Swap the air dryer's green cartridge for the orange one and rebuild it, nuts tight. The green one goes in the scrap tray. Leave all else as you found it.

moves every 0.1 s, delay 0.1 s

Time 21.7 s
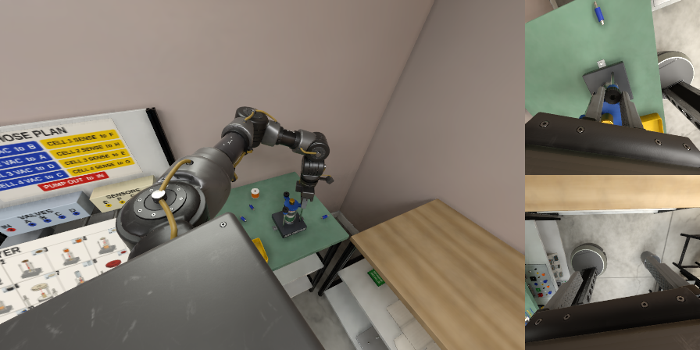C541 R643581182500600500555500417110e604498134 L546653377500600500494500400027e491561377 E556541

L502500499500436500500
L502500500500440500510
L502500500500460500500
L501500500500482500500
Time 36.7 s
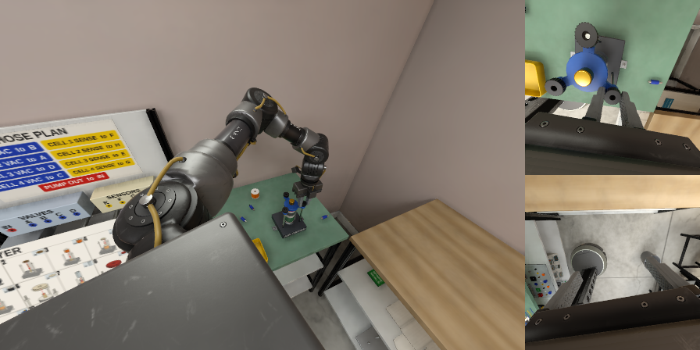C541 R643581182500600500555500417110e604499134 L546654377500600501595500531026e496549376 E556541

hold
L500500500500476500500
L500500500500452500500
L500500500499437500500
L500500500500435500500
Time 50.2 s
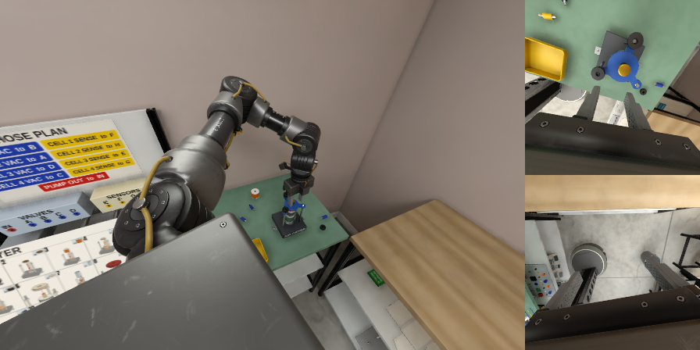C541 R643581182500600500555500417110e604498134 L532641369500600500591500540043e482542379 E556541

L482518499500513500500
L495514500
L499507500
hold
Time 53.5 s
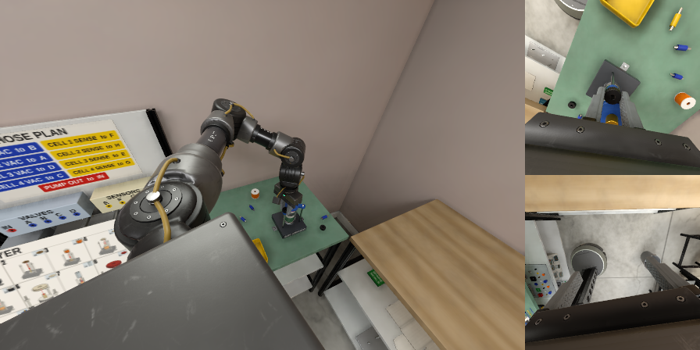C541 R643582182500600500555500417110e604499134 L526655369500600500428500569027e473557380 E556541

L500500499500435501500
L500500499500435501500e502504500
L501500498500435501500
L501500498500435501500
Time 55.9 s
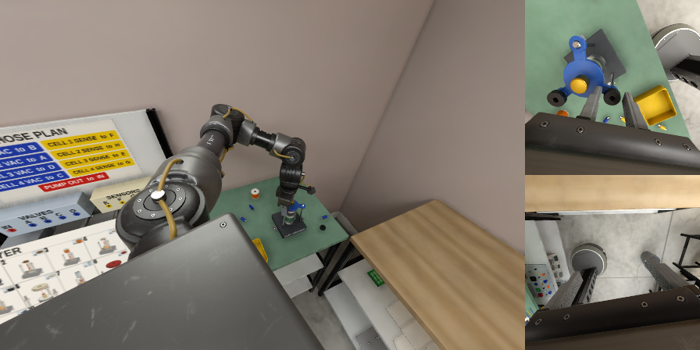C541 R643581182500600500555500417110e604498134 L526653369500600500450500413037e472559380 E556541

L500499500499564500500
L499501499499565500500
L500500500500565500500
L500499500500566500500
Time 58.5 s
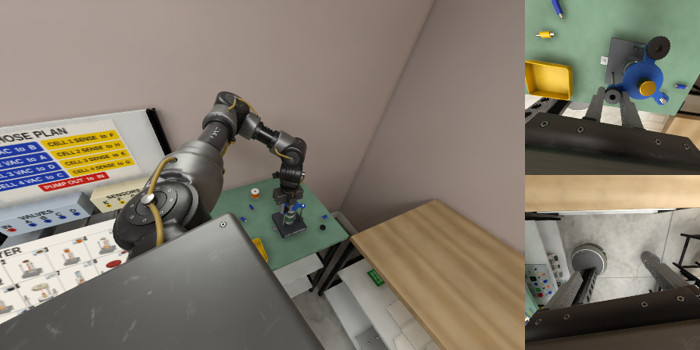C541 R643581182500600500555500417110e604499134 L526654369499600500595501531027e476552380 E556541

L500499500500435500500
L500499500501434500500
L500499500501435500500e498504501
L500499500501435500500
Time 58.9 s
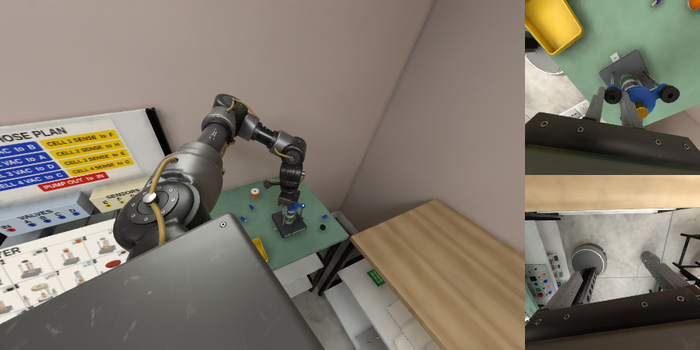C541 R643581182500600500555500417110e603498134 L526654368500600499528501596027e475554380 E556541

L499499499501435500500
L499499499501435500500e499503501
L499499499500436500500
L500499499500436501500
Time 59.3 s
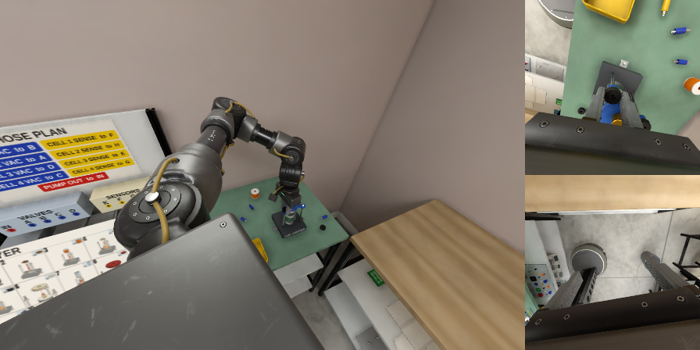C541 R643581181500600500555500417110e603498134 L526654369500600500444501583027e473556380 E556541

L500499498500435501500
L500499498500435501500
L500499498500435501500e502502500
L500499498500435501500
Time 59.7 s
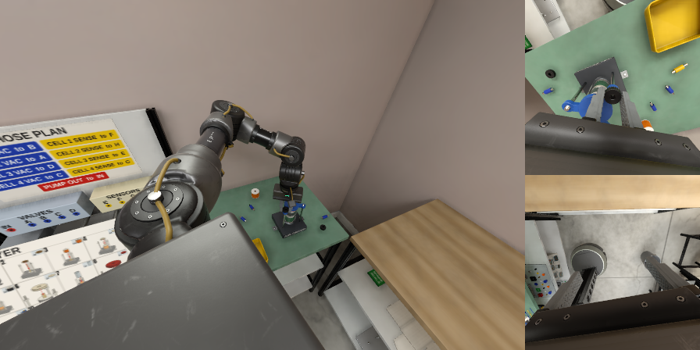C541 R643581181500600500555500417110e604498134 L526654369500600500402500522027e473558380 E556541

L501499498500436501500
L501499498500436501500
L501499498500435501500
L501499498500435500500e500501500
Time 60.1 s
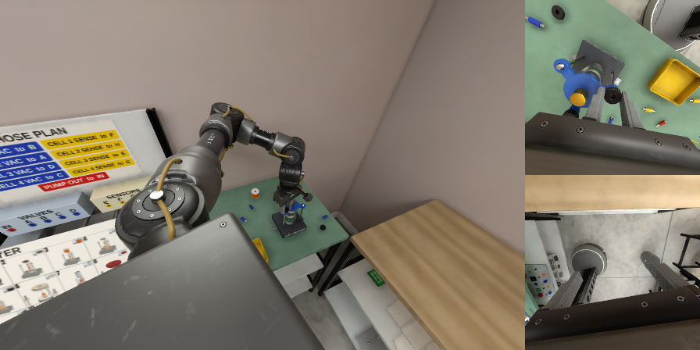C541 R643581182500600500555500417110e604499134 L525654369500600500428500431027e472559380 E556541

L502499498500435500500
L502499499500435500500
L502499499500436500500
L502499499500436500500
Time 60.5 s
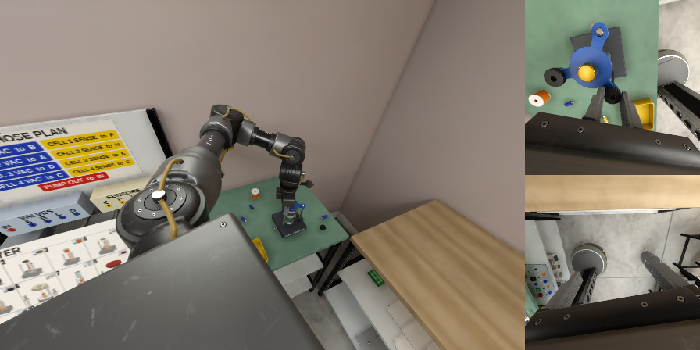C541 R643581182500600500555500417110e604499134 L525654369499600500507500400027e472561380 E556541

L502499499500439500510e499501500
L502500500500459500509
L502500500500482500500
hold
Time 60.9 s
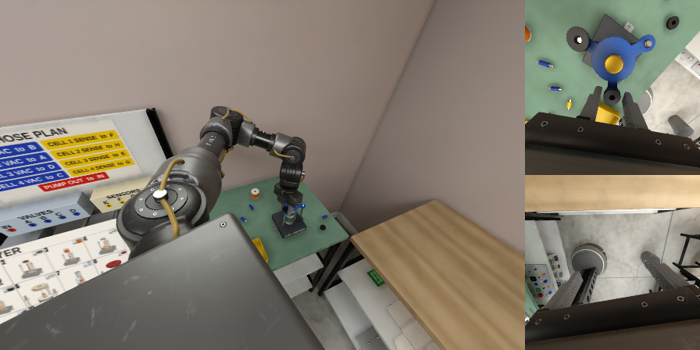C541 R643581182500600500555500417110e604499134 L526654369499600500568500426036e472562380 E556541

L500499500500504500500
L499499500500525500500
L499500500500547499500
L500500500500561499500
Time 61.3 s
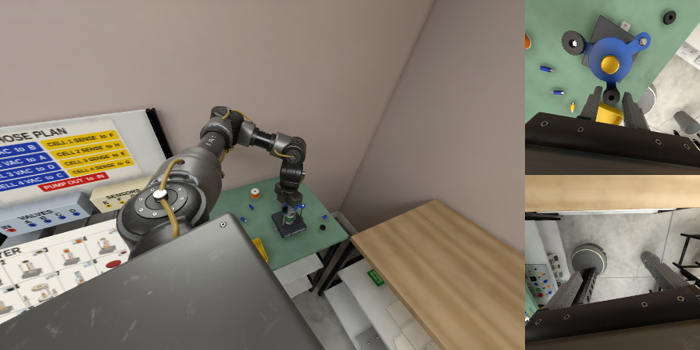C541 R643581182500600500555500417110e604499134 L526653368499600500560500420036e472562380 E556541

L500500500500564500500e503496500
L500500500500564500500
L500500500500565500500
L500500500500565500500e503496500
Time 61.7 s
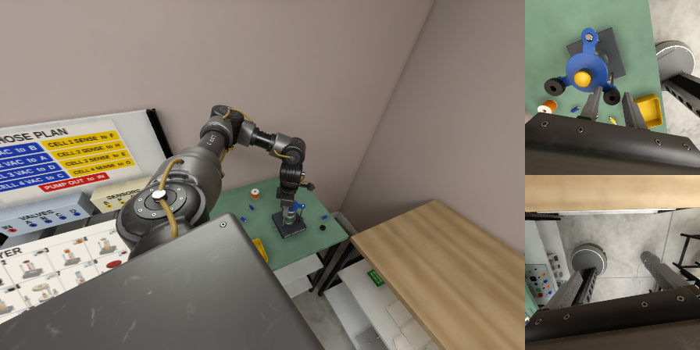C541 R643582182500600500555500417110e604499134 L526654369500600500471500404036e472561380 E556541

L500500500500565500500
L500500500500565500500
L499500500500565500500e503495500
L500499500500565500500
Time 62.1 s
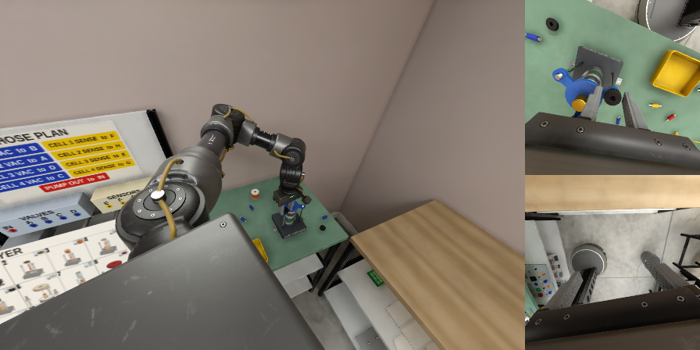C541 R643582182500600500555500417110e604499134 L526655369500600500408500461036e472560380 E556541

L500500500500565500500
L500500500500565500500
L500500500500564500500e502494501
L500499500500565500500
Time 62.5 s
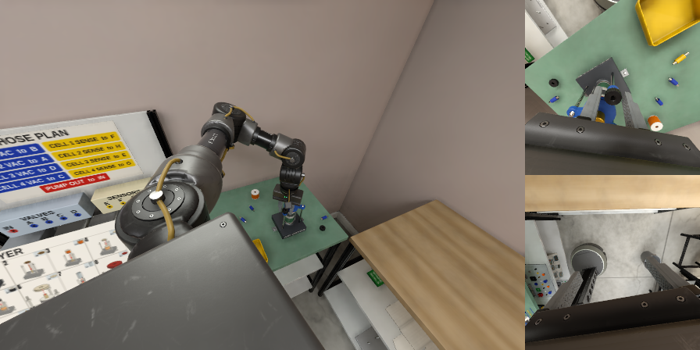C541 R643583182500600500555500417110e604499134 L526655369499600500407499536036e473559380 E556541

L499500500499565500500
Re501499500 L500499500499565500500e501493500
L500500500500564500500
L500500499500564499500
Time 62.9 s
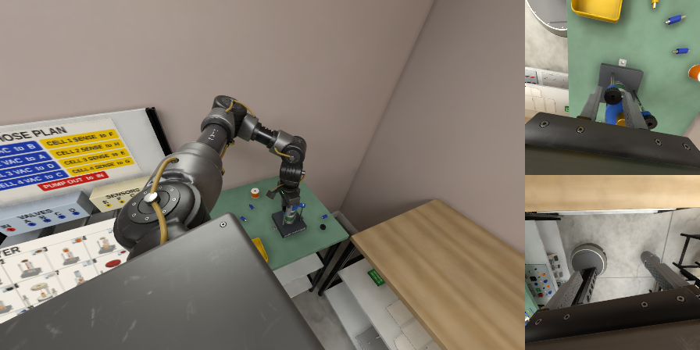C541 R643581182500600500555500417110e603498134 L526653369500600500478500598036e474555380 E556541

L499500499500565500500
L499500500500565500500e502493500
L500500500500565500500
L501500500499564500500
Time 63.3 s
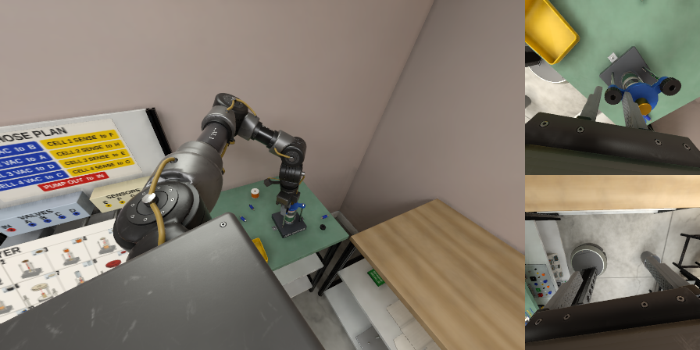C541 R643581182500600500555500417110e604499134 L526653369500600500561500579036e475553380 E556541

L500500500499561500464
L500499500500541500500
hold
hold
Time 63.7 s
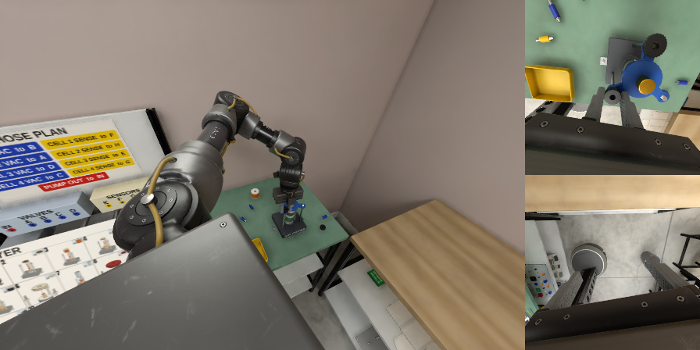C541 R643581182500600500555500417110e604499134 L525654368500600500597500524027e475552380 E556541

L501500500500500500500
hold
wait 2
L500499500500476500500e499499500
L500499500500451500500
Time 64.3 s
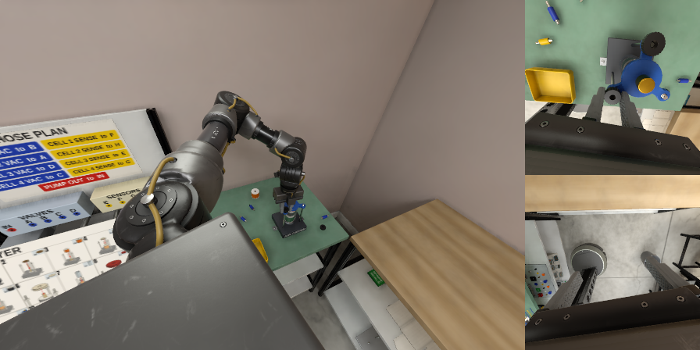C541 R643581182500600500555500417110e604499134 L526654369500600500597500523026e476552380 E556541

L500499500500437500500
L500499500500436500500
Re501500500 L500499500500436500500e499503500
L500499500500435500500
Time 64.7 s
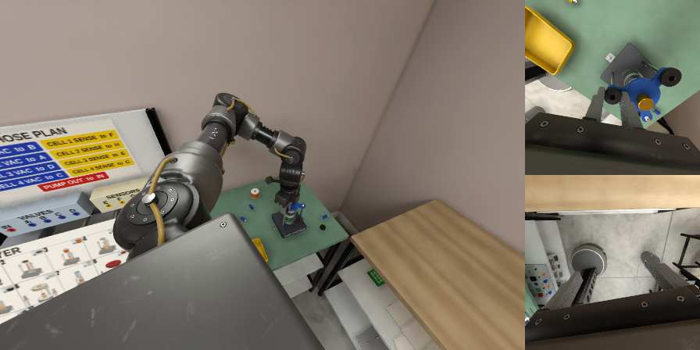C541 R643581182500600500555500417110e604499134 L526653368500600500557500582026e475553380 E556541

L500499500500435500500
L500499499500434500500
L500499499500435500500
L500499499500435501500e499503500
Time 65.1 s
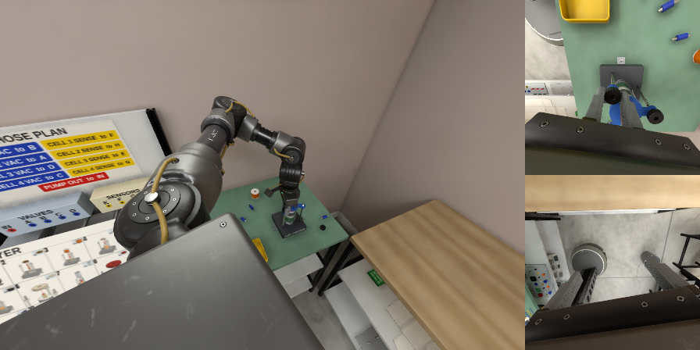C541 R643581182500600500555500417110e604499134 L526654369500600500474500597026e473555380 E556541

L500499499500435501500
L500499499500435501500
L500499498500435500500e499504500
L500499498500435500500
